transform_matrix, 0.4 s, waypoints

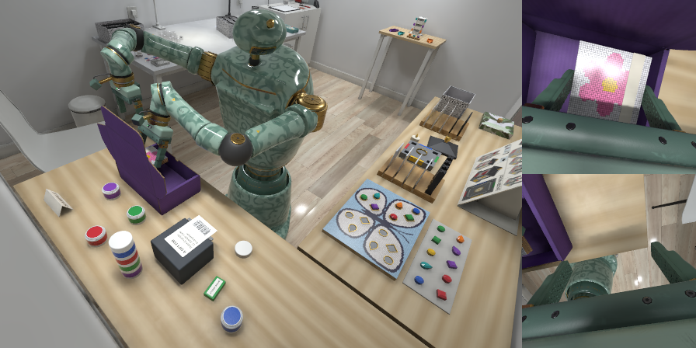R 484 -262 951, 0 0 -100, 0 -100 0, 110. L 543 -80 901, 42 0 -91, 0 -100 0, 90. Base. Camera 886 619 1496, -61 -43 -66, -65 76 10
right matrix: 1.000 0.000 0.000 0.484 0.000 -1.000 0.000 -0.262 0.000 0.000 -1.000 0.951; gripper: 0.110
left matrix: 0.906 -0.002 0.423 0.543 -0.004 -1.000 0.002 -0.080 0.423 -0.003 -0.906 0.901; gripper: 0.090
base: 0.000 0.000 0.000

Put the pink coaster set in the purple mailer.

right matrix: 1.000 0.000 0.000 0.484 0.000 -1.000 0.000 -0.263 0.000 0.000 -1.000 0.950
left matrix: 0.908 -0.003 0.420 0.546 -0.003 -1.000 -0.001 -0.082 0.420 -0.001 -0.908 0.884; gripper: 0.083
